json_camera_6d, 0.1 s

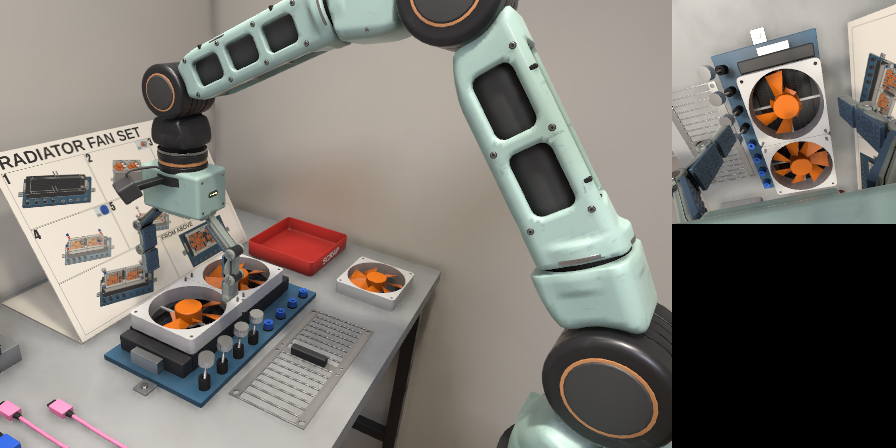R -218 87 717, -8 91 41, -90 -24 35, 134. Base. Camera 505, 9 -90 -42
{"arm": {"position": [-0.218, 0.087, 0.717], "rotation": [-0.419, 0.345, -0.840, -0.904, -0.244, 0.351], "gripper": 0.134}, "base": [0.000, 0.000, 0.000]}

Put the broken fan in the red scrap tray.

{"arm": {"position": [-0.222, 0.096, 0.723], "rotation": [-0.437, 0.339, -0.833, -0.894, -0.263, 0.362], "gripper": 0.134}, "base": [0.000, 0.000, 0.000]}
